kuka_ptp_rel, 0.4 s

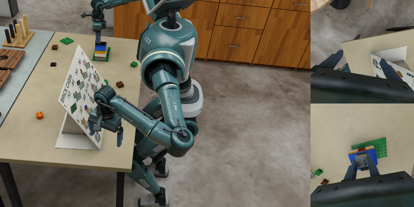R joints 110 73 -114 109 -86 83 32, 411 -367 880, 1 0 -100, 4 -100 0, 30. L joints -48 68 60 134 86 -107 92, 249 419 898, -1 0 -100, 92 -40 -1, 110. Torso joints 320. Base. Camera 117 1258 1802, -4 -76 -64, -99 -3 10

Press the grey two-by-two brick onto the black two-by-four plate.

R: PTP_REL {A1 -2.12, A2 -0.41, A3 -0.64, A4 -0.91, A5 -0.72, A6 -2.01, A7 -0.53}
R: GRIP(20.5)
L: PTP_REL {A1 0.05, A2 0.44, A3 -0.18, A4 -0.06, A5 0.14, A6 0.09, A7 0.36}
